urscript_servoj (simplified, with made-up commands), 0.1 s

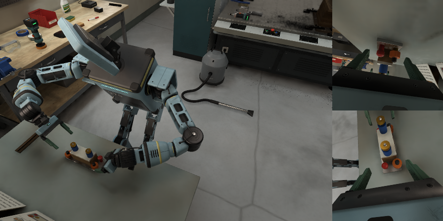R joints 116 54 -85 109 115 -59 -42, 494 -132 113, 0 67 -74, 100 -1 -1, 94. L joints 102 52 -79 106 -66 52 -50, 499 111 60, 0 -76 -65, 100 0 0, 94. Torso joints 360. Base. Camera 895 610 994, -65 -27 -71, -39 92 1
right: servoj([2.0233, 0.9455, -1.4823, 1.8996, 2.0093, -1.0264, -0.7372])
right: rq_move(36)
left: servoj([1.7817, 0.9093, -1.3835, 1.8498, -1.1538, 0.9081, -0.8758])
left: rq_move(37)
set_torso([0.360])
set_base([0.000, 0.000, 0.0000])

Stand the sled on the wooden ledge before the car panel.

right: servoj([1.8990, 0.9840, -1.4382, 1.8649, 2.0976, -0.9484, -0.9032])
left: servoj([1.7818, 0.9107, -1.3836, 1.8506, -1.1551, 0.9076, -0.8762])
set_base([0.000, 0.000, 0.0001])
